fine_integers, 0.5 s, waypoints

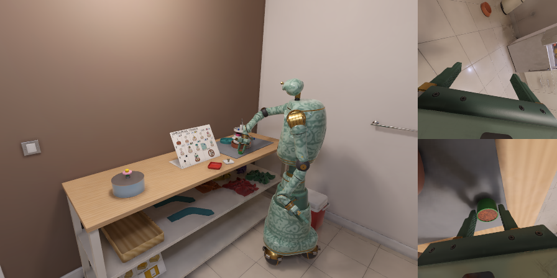R 467 -108 895, 19 28 -94, -84 55 0, 48. L -77 326 589, -75 26 -60, -18 80 57, 110. Base. Camera 128 1799 1621, 31 -90 -30, -95 -32 0
46686,-10779,89462,-13451,24882,2344,4842,-7705,32551,58855,5236,-22271,-6122,11000,0,0,0

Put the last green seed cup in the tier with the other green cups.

47563,-10779,91674,-13765,24737,2403,4000,-7698,32548,58856,5237,-22275,-6121,11000,-4,-1,0
